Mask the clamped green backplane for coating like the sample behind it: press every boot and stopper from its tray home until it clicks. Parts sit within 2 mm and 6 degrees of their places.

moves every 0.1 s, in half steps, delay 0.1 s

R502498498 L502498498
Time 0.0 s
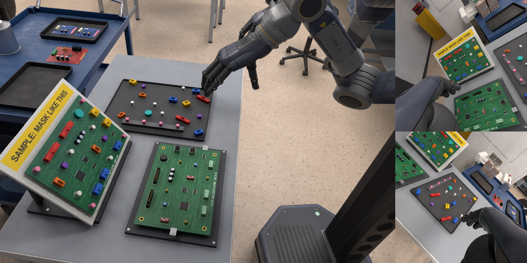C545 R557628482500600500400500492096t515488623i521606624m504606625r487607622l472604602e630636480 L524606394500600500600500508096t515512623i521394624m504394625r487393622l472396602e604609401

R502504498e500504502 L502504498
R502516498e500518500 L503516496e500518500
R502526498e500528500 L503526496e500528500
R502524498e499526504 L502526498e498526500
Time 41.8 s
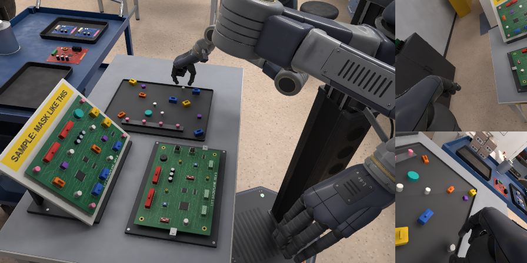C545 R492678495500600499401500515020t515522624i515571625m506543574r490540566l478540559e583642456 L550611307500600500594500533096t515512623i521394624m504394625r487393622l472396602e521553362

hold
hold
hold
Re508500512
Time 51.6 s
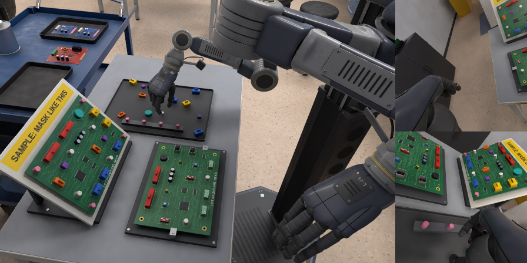C545 R475675454500600499438500421020t514522624i515571625m506544574r491540566l479540559e561646467 L550611307500600500594500533096t515512623i521394624m504394625r487393622l472396602e521553362

R492526517
R501516504
R502506500
hold
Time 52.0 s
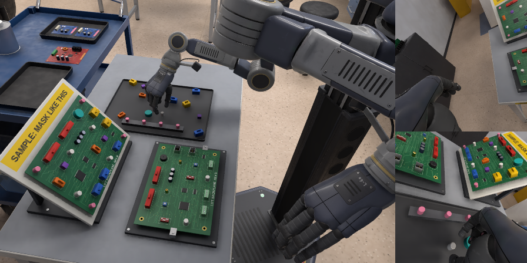C545 R474679457500600500438500421020t514522624i515571625m506544574r491540566l479540559e560646467 L550611307500600500594500533096t515512623i521394624m504394625r487393622l472396602e521553362

hold
R503510496t500505500i500496500
R503522495t501512500i501488500
R503522496t501512500i501488500
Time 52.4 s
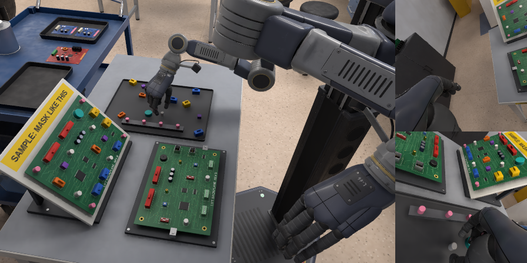C545 R474681456500600500438500421014t515527625i515567626m506544574r491540566l479540559e561646467 L550611307500600500594500533096t515512623i521394624m504394625r487393622l472396602e521553362

R502514500t500502499i500498499
Rt500502499i500499499m500500499r500500499l500500499
R502500500500502500500i500499500m500500501r499500500l500499500
Rm500500499
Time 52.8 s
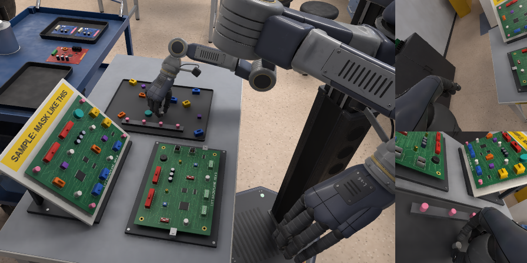C545 R474683456500600500438500421006t515532624i516561625m506544574r490540565l479540559e562646467 L550611307500600500594500533096t515512623i521394624m504394625r487393622l472396602e521553362

Rr500500499l500500499
hold
Rm500500499
hold
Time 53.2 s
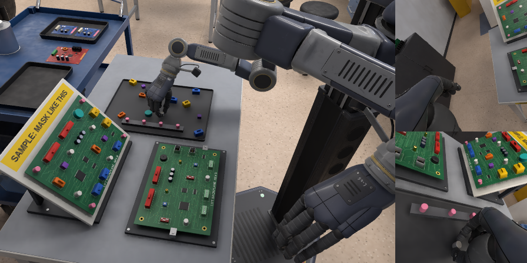C545 R474683456500600500438500422004t515533624i516560625m506544573r490540564l479539558e562646467 L550611307500600500594500533096t515512623i521394624m504394625r487393622l472396602e521553362

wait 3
R502494500
R502486500
R503470496
R507456487
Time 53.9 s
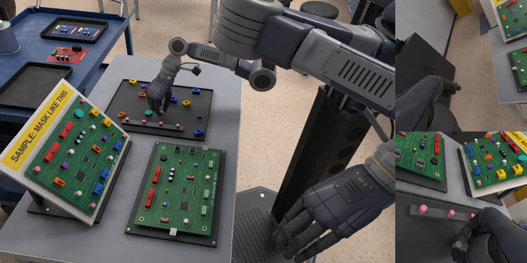C545 R474680455500600500438500422003t515533624i516560625m506544573r490540564l479539558e561646467 L550611307500600500594500533096t515512623i521394624m504394625r487393622l472396602e521553362

R518452451
R530456414
R537470391
R539482381
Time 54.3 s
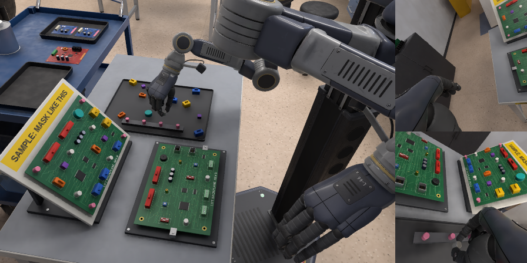C545 R479671439500600500438500422003t515533624i516559625m506544573r490540564l479539558e565646468 L550611307500600500594500533096t515512623i521394624m504394625r487393622l472396602e521553362

R541488380
R541488382
R541490382
R538492385
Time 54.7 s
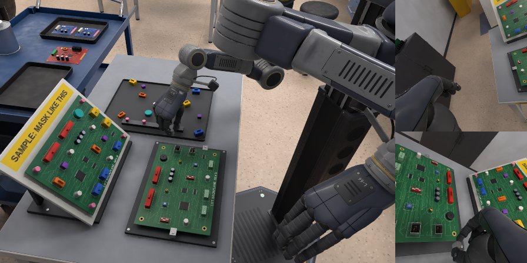C545 R487669416500600501438501422003t515533624i516559625m506544573r490540564l479539558e565646469 L550611307500600500594500533096t515512623i521394624m504394625r487393622l472396602e521553362

R532504405
R525516430
R516524461
R507524485
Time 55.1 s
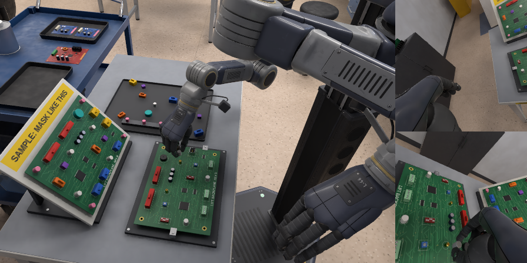C545 R493672396500600501438501422003t515533624i516559625m506544573r490540564l479539558e559646469 L550612307500600500594500533096t515512623i521394624m504394625r487393622l472396602e521553362

R502516498
R502506502
hold
hold
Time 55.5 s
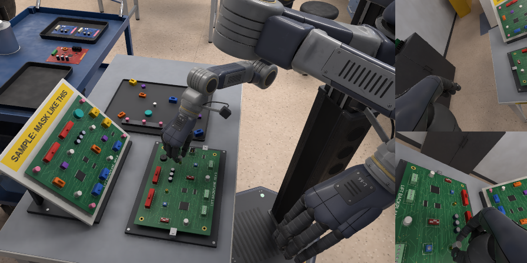C545 R493674396500600500438500422003t515533624i516559625m506544573r490540564l479539558e560646470 L550611307500600500594500533096t515512623i521394624m504394625r487393622l472396602e521553362

hold
R499500504
R501506504
R502510502
R502512502
R502512500
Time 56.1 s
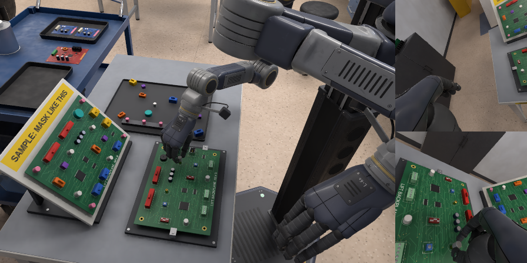C545 R493675396500600500438500422003t515533624i516559625m506544573r490540564l479539558e560646470 L550611307500600500594500533096t515512623i521394624m504394625r487393622l472396602e521553362

R502510500
R502506500
R502502502
hold
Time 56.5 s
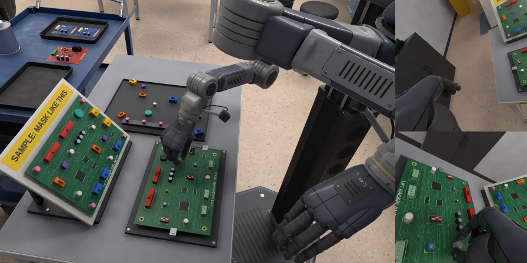C545 R493678396500600500438500422003t515533624i516559625m506544573r490540564l479539558e561646470 L550611307500600500594500533096t515512623i521394624m504394625r487393622l472396602e521553362

hold
hold
R502502500t500500501
R502504500t500498501i500502500r500500501l500500501
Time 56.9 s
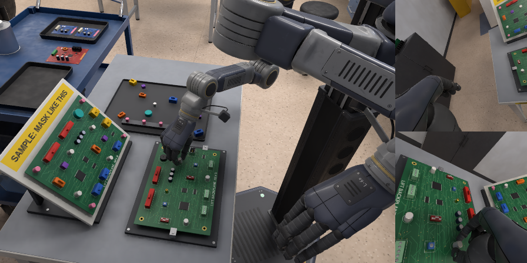C545 R493678396500600500438500422003t515533624i516559625m506544573r490540564l479539558e561646470 L550611307500600500594500533096t515512623i521394624m504394625r487393622l472396602e521553362

Rt500496500i499505500m500500501
R502498502t500496500i499505500m500500502r500500502l500500501
R502486502r500500501
R502476502
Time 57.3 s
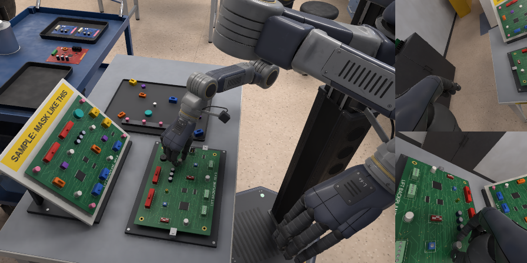C545 R493678396500600500438500422009t515529624i515564625m506544574r490540566l478539559e561646470 L550611307500600500594500533096t515512623i521394624m504394625r487393622l472396602e521553362

R502476502
R505482505
R513490517
R517498526
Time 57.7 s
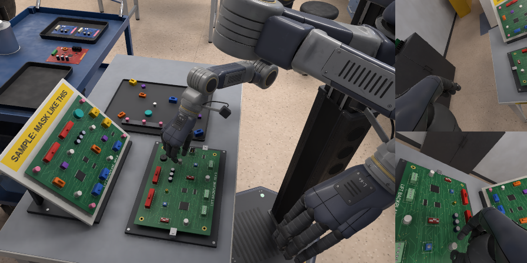C545 R493674397500600500438500422010t515529624i515564625m506544575r490540566l478539559e562646470 L550612307500600500594500533096t515512623i521394624m504394625r487393622l472396602e521553362

R512508521
R506516509
R502520502
R504526503
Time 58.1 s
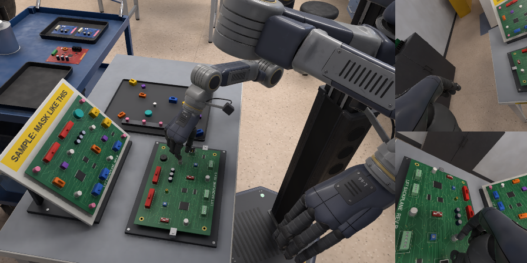C545 R495675400499600499438499422010t515529624i515563625m506544575r490540566l478539559e565646471 L550611307500600500594500533096t515512623i521394624m504394625r487393622l472396602e521553362

Ri500503501
R505520505
R505506505i499505502
R505488505
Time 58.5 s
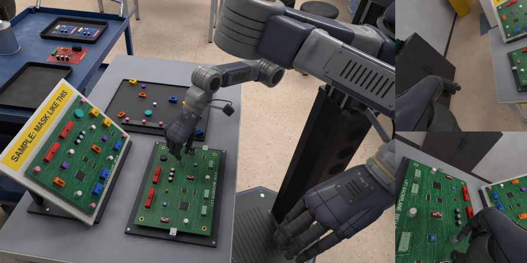C545 R495675400498600498437498422009t515529624i516562624m506544575r490540566l478539559e566646472 L550611307500600500594500533096t515512623i521394624m504394625r487393622l472396602e521553362

R500472510i499505502
R491462523i500501500
R478472559i500499499
R463486590i500498499
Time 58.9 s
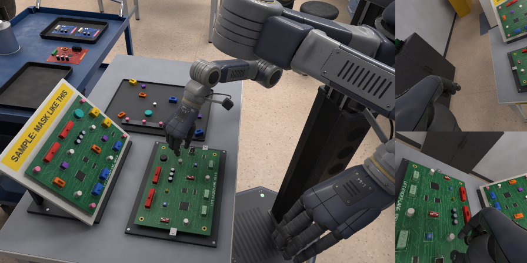C545 R494670404500600500438500422012t515529624i515566626m506544575r490540566l478539559e565646471 L550612307500600500594500533096t515512623i521394624m504394625r487393622l472396602e521553362

R455498607
R454504611
R454508611
R453508609
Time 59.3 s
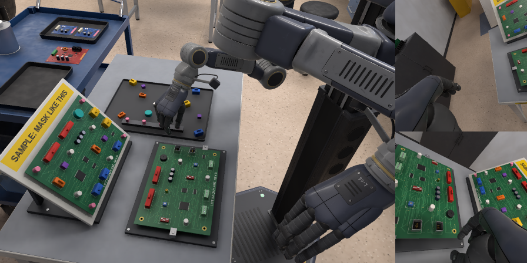C545 R484670427500600500438500422011t515529624i515565625m506544575r490540566l478539559e566646469 L550611307500600500594500533096t515512623i521394624m504394625r487393622l472396602e521553362

R455508609
R454506611
R454508611
R456510605
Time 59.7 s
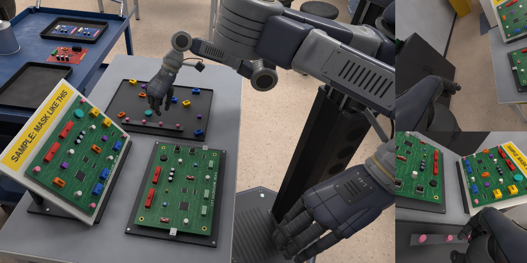C545 R475671448500600500438500422011t515529624i515565625m506544575r490540566l478539559e560646467 L550611307500600500594500533096t515512623i521394624m504394625r487393622l472396602e521553362

R464516586e450498514
R474522564e466496515
R488528538
R497526516
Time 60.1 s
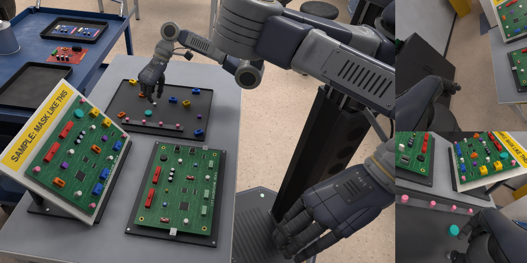C545 R467675467500600500438500422011t515529624i515565625m506544575r490540566l478539559e550646469 L550611307500600500594500533096t515512623i521394624m504394625r487393622l472396602e521553362

R502514502
hold
R502500498500498500500
hold
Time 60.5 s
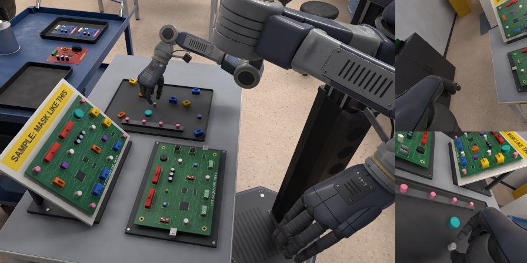C545 R466679469500600500438500422011t515529624i515565625m506544575r490540566l478539559e550646469 L550611307500600500594500533096t515512623i521394624m504394625r487393622l472396602e521553362

hold
R500512500
R500522498
R500522498502502500500
